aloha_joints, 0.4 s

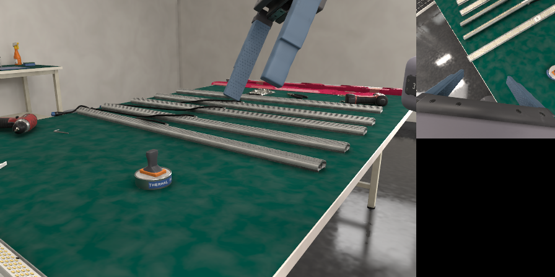R joints 23 -6 143 51 33 115, 403 -16 1008, 46 27 -85, 8 -96 -26, 128. Torso joints 825. Camera 534 420 1065, -16 -95 -27, -99 17 -1
[0.394, -0.097, 2.495, 0.896, 0.578, 2.002, 1.00, 0.825]

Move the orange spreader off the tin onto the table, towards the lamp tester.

[0.500, 0.022, 2.451, 1.014, 0.510, 2.056, 1.00, 0.825]
